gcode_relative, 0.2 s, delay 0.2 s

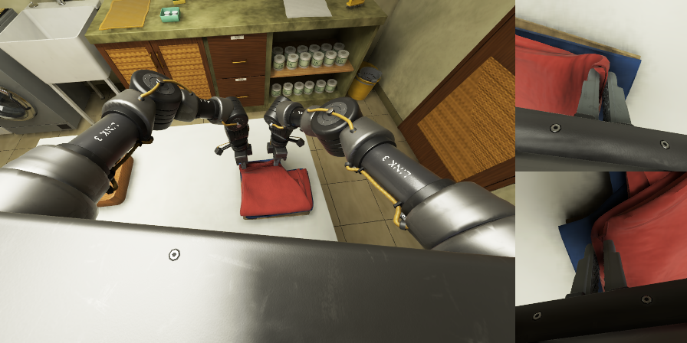R 553 -37 61, -14 2 -99, -97 -22 14, 8. L 524 103 60, -13 -8 -99, 97 22 -14, 7. Base. Head 5 62. Camera 114 6 786, 47 4 -88, 9 -100 0

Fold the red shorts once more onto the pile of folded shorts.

T1 G91 G1 X0.1 Y0.3 Z-0.4 A0.0 B0.1 C0.0 S23.0
T2 G91 G1 X0.6 Y0.1 Z0.1 A0.0 B0.0 C0.0 S13.6
